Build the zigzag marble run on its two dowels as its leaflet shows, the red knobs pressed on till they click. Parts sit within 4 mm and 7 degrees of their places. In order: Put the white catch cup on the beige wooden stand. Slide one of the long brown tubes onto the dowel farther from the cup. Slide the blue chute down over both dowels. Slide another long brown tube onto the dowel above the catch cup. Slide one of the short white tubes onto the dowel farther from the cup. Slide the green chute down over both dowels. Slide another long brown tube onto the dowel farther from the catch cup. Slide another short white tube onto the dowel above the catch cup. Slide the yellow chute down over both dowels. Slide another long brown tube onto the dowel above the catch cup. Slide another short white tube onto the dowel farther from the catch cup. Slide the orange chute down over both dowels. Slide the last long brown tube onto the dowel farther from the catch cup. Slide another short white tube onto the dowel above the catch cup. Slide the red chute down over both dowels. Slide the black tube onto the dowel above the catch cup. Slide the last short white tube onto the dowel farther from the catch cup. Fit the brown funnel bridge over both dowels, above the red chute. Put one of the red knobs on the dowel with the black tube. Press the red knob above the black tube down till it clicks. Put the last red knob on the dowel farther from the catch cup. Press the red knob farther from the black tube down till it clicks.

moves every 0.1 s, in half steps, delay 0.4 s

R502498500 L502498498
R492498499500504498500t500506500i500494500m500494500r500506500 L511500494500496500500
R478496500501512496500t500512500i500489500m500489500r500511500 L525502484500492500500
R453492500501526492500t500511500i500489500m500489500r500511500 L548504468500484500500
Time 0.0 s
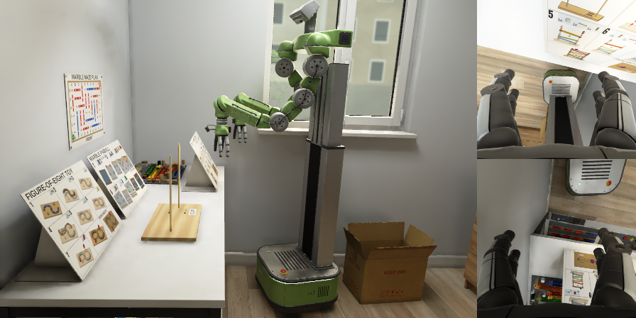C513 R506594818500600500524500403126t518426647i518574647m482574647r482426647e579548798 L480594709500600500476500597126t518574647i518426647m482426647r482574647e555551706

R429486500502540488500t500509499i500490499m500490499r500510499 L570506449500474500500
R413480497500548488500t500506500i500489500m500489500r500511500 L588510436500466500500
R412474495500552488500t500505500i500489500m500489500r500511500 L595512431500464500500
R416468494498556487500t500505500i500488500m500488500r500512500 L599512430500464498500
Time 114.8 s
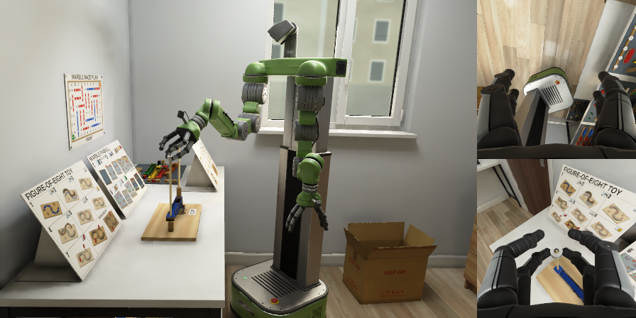C513 R438566560446558439425500566036t518474646i518526647m482516649r482483649e499558665 L572639575500600500402500482126t518574647i518426647m482426647r482574647e579597650

R501590504
R501590504
R501588504
R501584502
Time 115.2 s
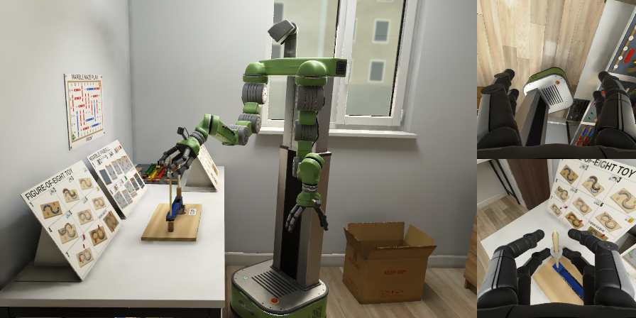C513 R438583560446558439425500566036t518474646i518526647m482516649r482483649e500565668 L572640575500600500402500482126t518574647i518426647m482426647r482574647e579597650

R501582504
R501568504
R501550504
R501528502
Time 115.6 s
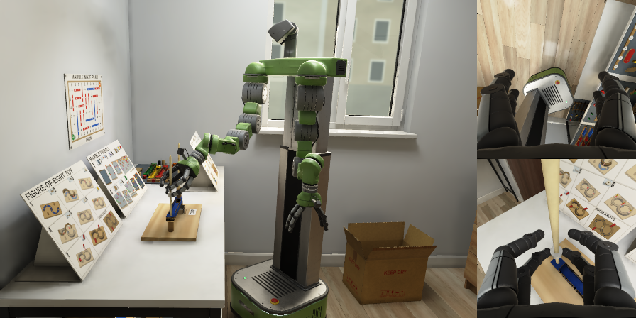C513 R438602560446558439425500566036t518474646i518526647m482516649r482483649e501570670 L572639575500600500402500482126t518574647i518426647m482426647r482574647e579597650

R501514504
R501502502
hold
hold
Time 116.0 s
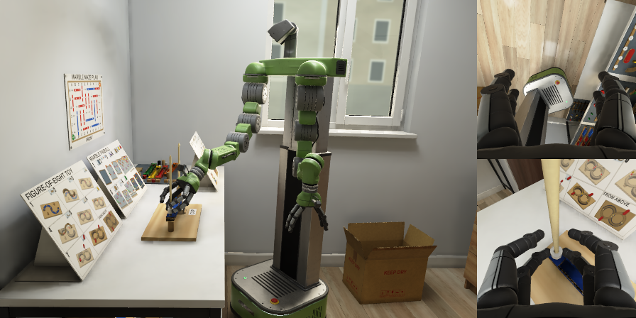C513 R438617560446558439425500566036t518474646i518526647m482516649r482483649e501573670 L572639575500600500402500482126t518574647i518426647m482426647r482574647e579597650

Rt500497500i500503500m500510500r500490500
Rr500489500
Rt500497500i500503500m500510499
Rm500511499r500490499
Rm500506499r500496499
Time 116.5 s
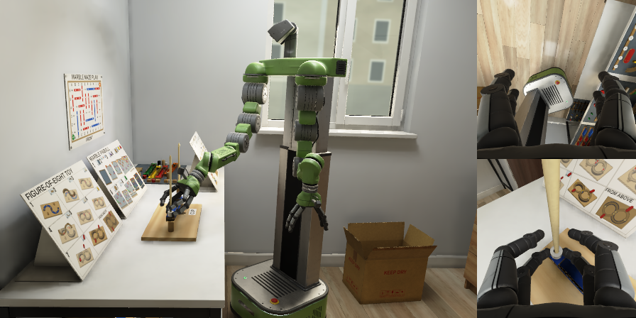C513 R438619560446558439425500566036t518474646i518526647m482516649r482483649e501573670 L572639575500600500402500482126t518574647i518426647m482426647r482574647e579597650

Rm500503499
Rr500501499
hold
hold
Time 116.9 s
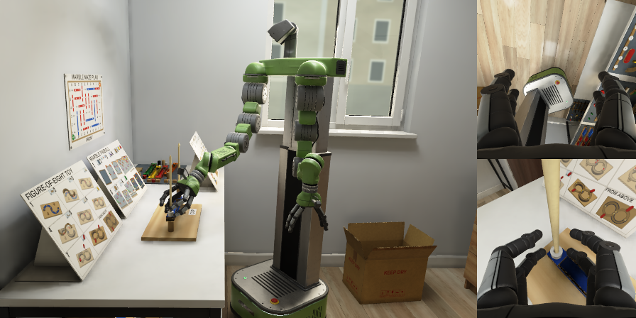C513 R438619560446558439425500566043t518471646i518529647m482527648r482472648e501573670 L572640575500600500402500482126t518574647i518426647m482426647r482574647e579597650

R505496509t500495500i500505500m500505499r500494499
R511494515t500489500i500511500m500511500r500489500
R521488527t500485500i500516500m500516500r500484500
R531482538500498500500t500483500i500518500m500518500r500482500
R541480556505490496500t500487500i500514500m500514500r500486500
R548480571510480493500
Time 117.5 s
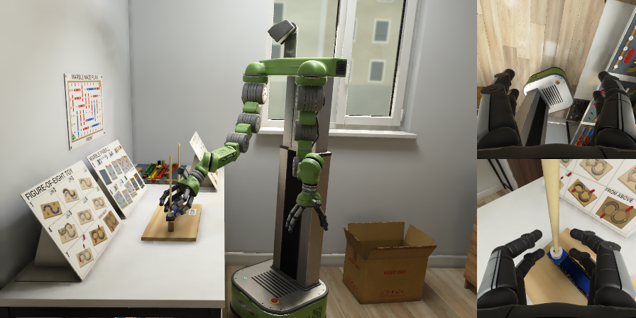C513 R438618561446558439425500566045t518469646i518530647m482530647r482470647e501574670 L572640575500600500402500482126t518574647i518426647m482426647r482574647e579597650

R549484585516468491500
R547492594521458487500e511522572 Le500498500
R543498600523452486500
R541500600525450488500
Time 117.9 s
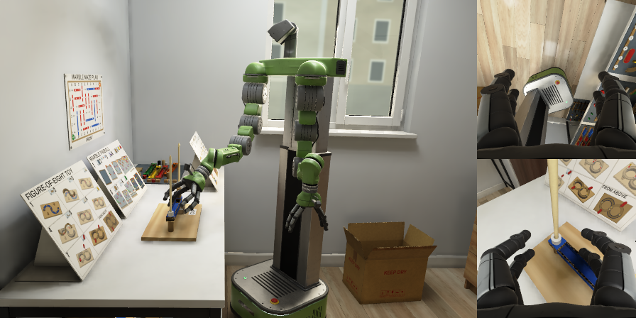C513 R445616568448559438423500564083t518450647i518549647m482549647r482451647e506579679 L572640575500600500402500482126t518574647i518426647m482426647r482574647e579597650

R535506602527450491500
R529508602525448494500
R523512604526448496500
R515512604527448498500
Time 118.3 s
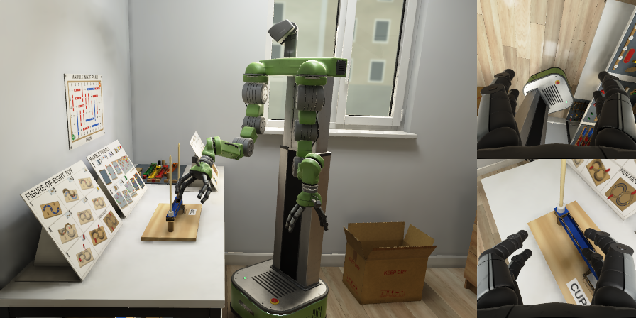C513 R455614587471571435409500541089t518447647i518552647m482553647r482448647e509583695 L572639575500600500402500482126t518574647i518426647m482426647r482574647e579596650

R509512604527448500500
R502510602528448502500
R495510601527448506500
R490508598528448508500
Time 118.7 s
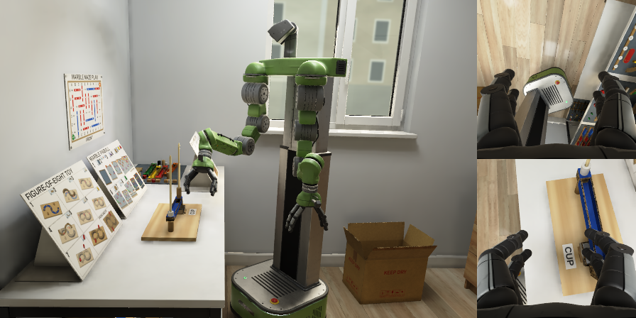C513 R462616609496582443400499506089t518447647i518552647m482553647r482447647e509583704 L572639575500600500402500482126t518574647i518426647m482426647r482574647e579596650

R485506595526450510500
R481504590527450512500e492494501 Le500498500
R477504585526450515500
R473502580525452519500
